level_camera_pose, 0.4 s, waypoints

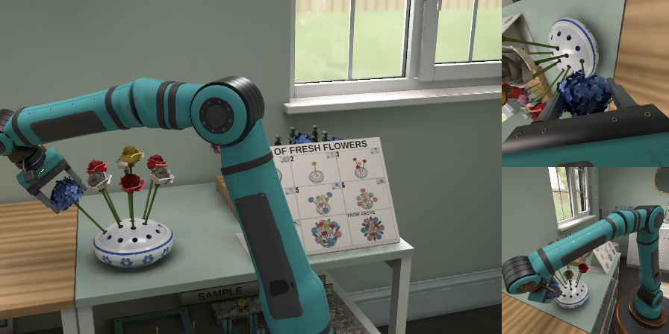R -459 480 1283, 46 83 32, -74 56 -37, 76. Base. Camera 1423, 0 30 95, 100 1 0
R385620571546583532426556463076 B500500500

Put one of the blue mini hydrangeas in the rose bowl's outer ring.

R388624572546583532426556463073
